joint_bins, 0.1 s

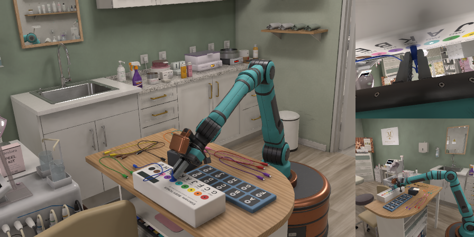R joints -11 20 88 -38 21 45, 1015 127 98, 82 -7 -57, 9 100 0, 12. Base. Camera 1858 1048 740, -65 -69 -32, -71 70 -6

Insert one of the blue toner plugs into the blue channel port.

128 128 128 128 128 128 50 128 128 128
